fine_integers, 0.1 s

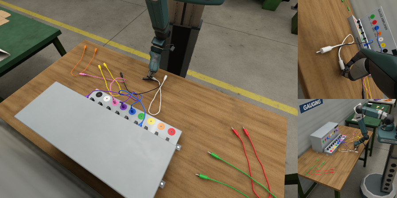R 401 -61 835, 7 -30 -95, 98 22 1, 0, tips 16 38 124, 16 58 126, 7 43 71. Camera 929 135 1447, -51 -20 -83, -35 94 -1
40063,-6126,83532,18006,22439,-2800,0,1581,3842,12390,1578,5776,12568,665,4341,7085

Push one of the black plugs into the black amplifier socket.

39759,-5873,83287,15899,22757,-3437,0,1523,4028,12337,1649,5491,12497,661,4336,7067
